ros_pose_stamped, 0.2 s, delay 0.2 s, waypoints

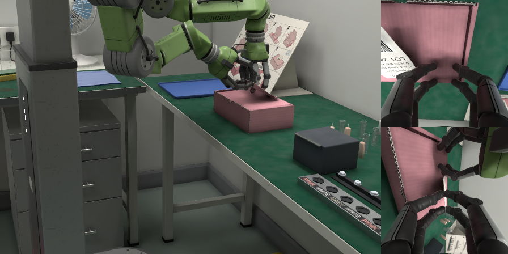R 474 -33 885, 82 1 -57, 57 1 82, 0, tips 18 -7 144, 18 6 145, -18 8 145, -18 -5 144. L 551 58 839, 3 0 -100, 0 100 0, 29, tips 19 23 147, 18 -22 146, -18 -22 146, -18 23 146. Base. Camera -348 -1409 1281, 40 86 -32, 91 -41 2
right_pose: {position: {x: 0.4743, y: -0.0330, z: 0.8852}, orientation: {x: 0.623, y: 0.632, z: 0.328, w: 0.325}}
right_gripper: {position: 0.0000}
right_thumb: {thumb_x: 0.0184, thumb_y: -0.0068, thumb_z: 0.1438}
right_index: {index_x: 0.0184, index_y: 0.0065, index_z: 0.1450}
right_middle: {middle_x: -0.0184, middle_y: 0.0077, middle_z: 0.1451}
right_ring: {ring_x: -0.0184, ring_y: -0.0048, ring_z: 0.1443}
left_pose: {position: {x: 0.5513, y: 0.0584, z: 0.8386}, orientation: {x: 0.001, y: 1.000, z: 0.000, w: 0.017}}
left_gripper: {position: 0.0288}
left_thumb: {thumb_x: 0.0185, thumb_y: 0.0226, thumb_z: 0.1466}
left_index: {index_x: 0.0184, index_y: -0.0221, index_z: 0.1463}
left_middle: {middle_x: -0.0184, middle_y: -0.0220, middle_z: 0.1463}
left_ring: {ring_x: -0.0184, ring_y: 0.0226, ring_z: 0.1463}
base: {forward: 0.0000, left: 0.0000, turn_left: 0.000}

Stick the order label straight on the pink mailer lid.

right_pose: {position: {x: 0.4840, y: -0.0329, z: 0.8975}, orientation: {x: 0.623, y: 0.632, z: 0.327, w: 0.325}}
right_thumb: {thumb_x: 0.0184, thumb_y: -0.0027, thumb_z: 0.1423}
right_index: {index_x: 0.0179, index_y: 0.0034, index_z: 0.1439}
right_middle: {middle_x: -0.0189, middle_y: 0.0014, middle_z: 0.1429}
right_ring: {ring_x: -0.0194, ring_y: 0.0020, ring_z: 0.1405}
left_pose: {position: {x: 0.5502, y: 0.0593, z: 0.8329}, orientation: {x: 0.001, y: 1.000, z: 0.000, w: 0.012}}
left_gripper: {position: 0.0284}
left_thumb: {thumb_x: 0.0185, thumb_y: 0.0224, thumb_z: 0.1470}
left_index: {index_x: 0.0184, index_y: -0.0221, index_z: 0.1468}
left_middle: {middle_x: -0.0184, middle_y: -0.0224, middle_z: 0.1469}
left_ring: {ring_x: -0.0184, ring_y: 0.0227, ring_z: 0.1468}
base: {forward: 0.0001, left: 0.0000, turn_left: 0.000}
